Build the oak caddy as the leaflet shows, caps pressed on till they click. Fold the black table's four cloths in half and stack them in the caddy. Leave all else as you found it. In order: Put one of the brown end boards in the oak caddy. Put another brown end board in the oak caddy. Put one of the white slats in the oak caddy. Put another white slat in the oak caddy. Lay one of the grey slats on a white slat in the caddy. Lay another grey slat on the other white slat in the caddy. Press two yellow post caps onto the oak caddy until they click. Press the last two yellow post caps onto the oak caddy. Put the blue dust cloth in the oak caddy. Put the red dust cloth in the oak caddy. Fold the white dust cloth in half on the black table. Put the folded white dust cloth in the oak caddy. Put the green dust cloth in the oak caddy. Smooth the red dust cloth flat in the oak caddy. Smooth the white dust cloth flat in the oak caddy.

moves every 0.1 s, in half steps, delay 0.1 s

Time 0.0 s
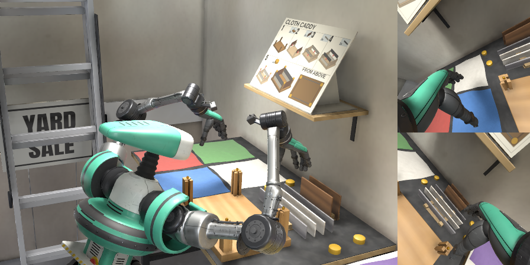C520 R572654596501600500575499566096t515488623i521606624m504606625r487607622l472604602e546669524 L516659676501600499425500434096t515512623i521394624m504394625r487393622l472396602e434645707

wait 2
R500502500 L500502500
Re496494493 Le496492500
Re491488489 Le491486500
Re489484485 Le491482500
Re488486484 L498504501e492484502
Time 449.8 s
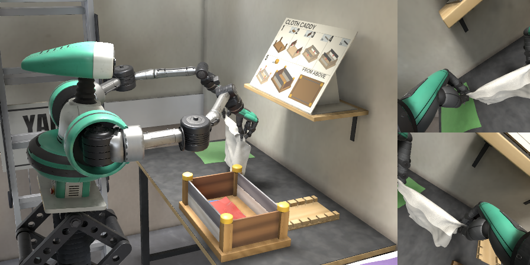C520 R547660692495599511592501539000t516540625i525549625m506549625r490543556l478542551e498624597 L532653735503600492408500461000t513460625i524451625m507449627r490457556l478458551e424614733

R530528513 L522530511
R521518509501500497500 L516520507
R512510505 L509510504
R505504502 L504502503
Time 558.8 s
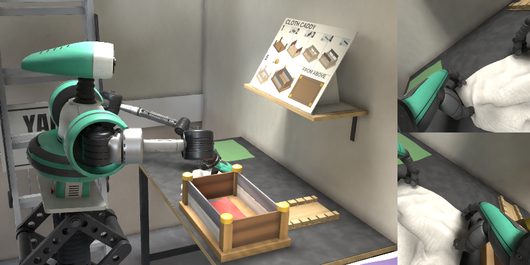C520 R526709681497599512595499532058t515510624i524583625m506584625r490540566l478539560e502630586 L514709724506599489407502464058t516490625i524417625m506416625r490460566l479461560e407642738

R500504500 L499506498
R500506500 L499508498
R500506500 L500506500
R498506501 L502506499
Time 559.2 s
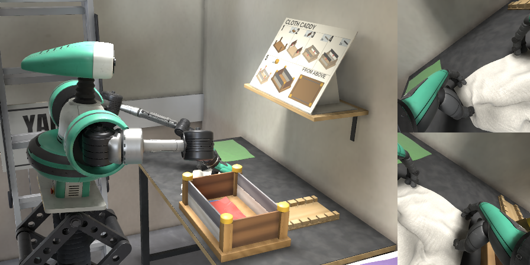C520 R526711681497599512595499532058t515510624i524583625m506584625r490540566l478539560e502631587 L514710724506599489407502464058t516490625i524417625m506416625r490460566l479461560e407643738

R499506503 L500506500
R501504502 L499508498i500501500
R500506500m501500500 Lt500495500i500503500m500503500r500500499l500500499
Lt501490499i500505500m500505499r500500497l501500497
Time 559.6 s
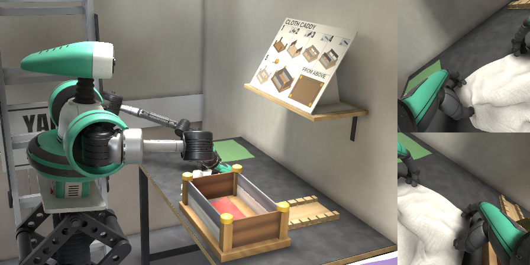C520 R526711681497599512595499532058t515510624i524583625m506583625r490540566l478539560e501631587 L514710723506599489407502464059t514491625i524417625m506416625r490460566l479461560e407643738

L498510501
R499506503 Lt501492500i500503500r500500497
Rm500500501 L501508502t501493500i500502500m500502500r500500497l500500498
Lt501495500l500500498
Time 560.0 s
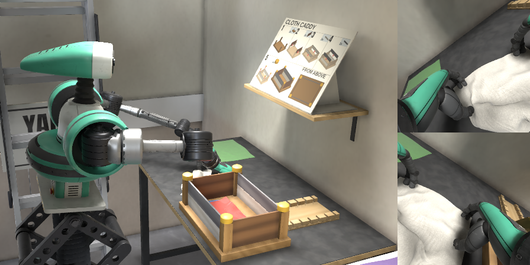C520 R526711681497599512595498532058t515510624i524583625m506583625r490540566l478539560e501632587 L514710723506599489407501464052t514489624i524422625m506421624r491460563l479461557e407643738

Lm500501501r499499498l500499498
Rt500504501i500497500m500498501 Lt501492500i500502500m500502501r499499500l500499500
R498506501500500500500t500506500i500495500m500495500 L501508502499500503500t502479498i499508499m500508499
Ri500495500 L501508502t503465492i499515497m499515496r500499499l500500499
Rt500505500i500495500 L501508502499500503500t504459486i498520495m499521493r500499497l500499498
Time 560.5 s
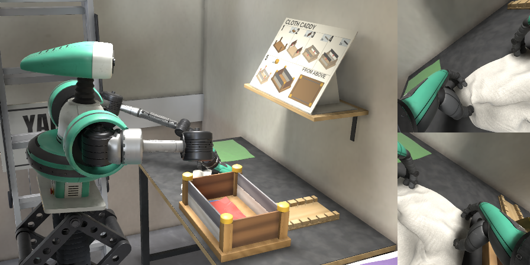C520 R526711681498599512595498532056t515511625i524581625m506583625r490540566l478539560e501632587 L514710723505599489407501464044t515483624i523426625m507423625r490459561l479460555e408643738

Ri500495500m500495500 Lt503470487i499518495m499520494
R500506500t500501500i500495500 L500502500t502483493i499513497m500514497r500499497l500499498
R500500500i500495500 Lt497522510i502492504m501491506r500501507l501502506
Ri500495500m500495500 Lt497518510i501496504m501493507
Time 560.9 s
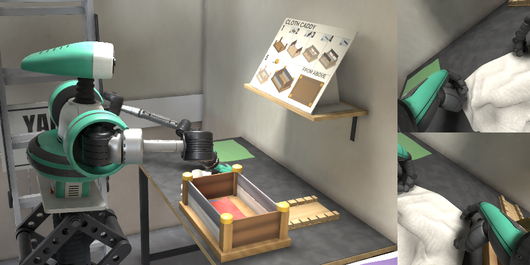C520 R526711681498599512595498532052t515511625i524575625m506581625r490540566l478539560e501632587 L514711724504599489407499464000t518448615i523442622m506445619r490458558l478459553e408643738

Ri500495500m500495500 Lt497513508i501498503m500497505r500501507
Ri500495500m500495500 Lt499501502i501501501m500500503
Ri500495500m500495500 Lt500497501i500505500m500502502
Ri500495500m500495500 Lt500496500i500506500m500503501
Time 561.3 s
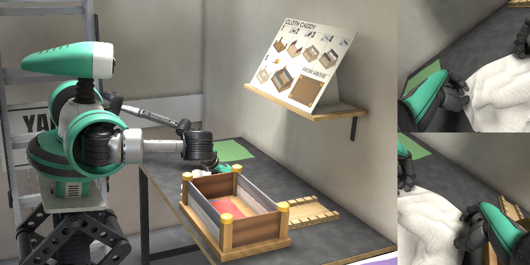C520 R526711681498599512595498532046t515511624i524568625m506576625r490540566l478539560e501632587 L514710724504599489407500464007t515463624i524440626m506442624r490460566l479461559e408643738

Ri500495500m500495500 Lt500495500i500505500m500504501
Ri500495500m500494500 Lt500494500i500506500m500505500
Ri500495500 Lt500495500i500506500m500505500
Ri500495500m500494500 L495508498t500495500i500506499m500505500
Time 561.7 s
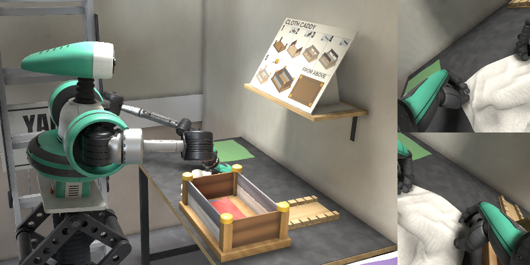C520 R526711681498599512595498532041t515511624i524562626m506573626r490540566l478539560e501631587 L515710724505599489407500464000t515459625i524446626m506445625r490460566l479461559e408643738

Ri500494500m500494499 Lt500494499m500502499
Ri500494500m500498499 L495506498499498503500t502480492i497511496m499510495r500500498l500500498
Ri500494500 L495502498t504464482i494518491m498518490r500500497l500500497
Ri500494500 L496498500498498501500t506458476i492521489m498520489l501500497
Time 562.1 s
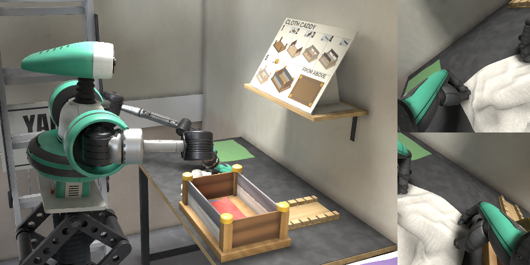C520 R526711681498599512595498532036t515511624i524556626m506569625r490540566l478539560e501631587 L514710724504599489407500464000t514456625i524451625m506448625r490460566l479461559e408643738

Ri500494499 Lr500500497l501499497
Rt500505500i500497499 Lr500500497
Rt502522497i497492496m500492498r500500499l501501499 Lt505463478l500500498
Rt503536491i495487493m499485494r500500497l501501497 Lr500500497l500500498
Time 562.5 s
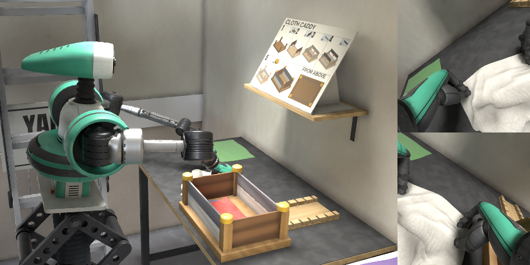C520 R526711681498599512595498532032t515512624i524549625m506570625r490540566l478539560e501631587 L514710724504599488407499463000t515451624i525452625m506451624r490460562l479460555e408643738

Rt504542485i494482491m499480492 Lt500506501i499498501m500499502r500499498l500499498
Rm499484494r500500497l501500497 Lr500499501l500500501
Rt504526488r500500497l500500498 Lr500500504l500501504
Rt506524489m500493498l500500498 Lt505459478i493521490m498517489r500500502l500500502
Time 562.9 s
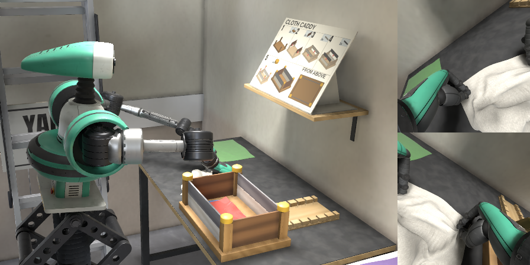C520 R526711681497599512595498532000t513538620i523545624m505552619r490540563l479540556e501631587 L514710724504599488407499463000t515456625i524450626m506450625r490459560l479460553e408643738

Rt506525489i493484491m500492498r500500497l500500498 Lt503473488i497510496m500506494r500500502l500500502
Rt506525488m500491498l500501498 L500498500502498499500t500507500i502487501m501483501r500500502l500500502
Rt506527487m499489497r500501497l500501498 L497498499t500530501i500471501m500471502l500500502
Ri493484491m499489496l500501498 L496496500500498500500t500533502i500473500m500470502r500500502l500500502
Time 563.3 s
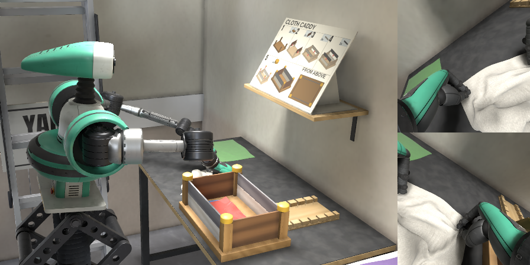C520 R526711681497599512595498532000t514539621i524545624m506551620r491540559l479540554e501631587 L514710724504599489407500463000t516452624i525447626m507448624r490459563l478460557e408643738

Rm500489495l500501498 L497496502t499530500i499484499m499479500r500500502
Rt506527486r499501499 L498494501500498500500i499490498
Ri493483491r499501499l500501499 L498494501500496500500i499494499
Rm499488494 L498494501l501501501
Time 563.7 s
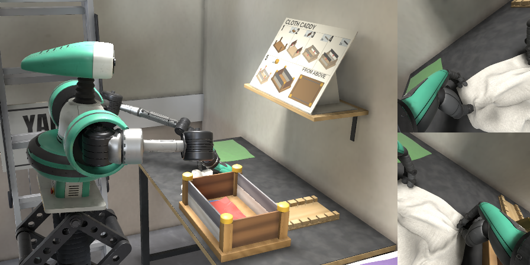C520 R526711681497599512595498532000t514540621i524546624m505550622r491541557l478541552e501631587 L513709724504599489408500462050t515485625i524423626m506418625r490459565l478460559e407643738

Rt505528486r500501499 L497496502502498499500
L496496500502496499500
Rr500501499 L496496500
Rm500488493 L498496501500498500500
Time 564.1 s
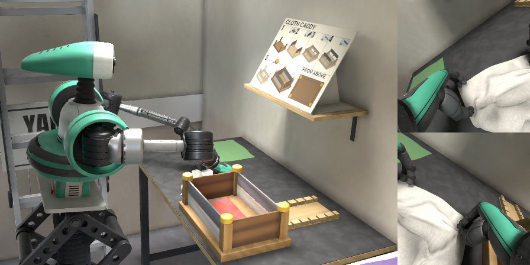C520 R526711681497599512595498532000t514540621i524545624m505550622r490542556l478542551e501631587 L512708724505599490409500459058t515490624i524417625m506416625r490459566l479461560e406642739

L498500501
L497504499500498500500
L497506499
L498504501
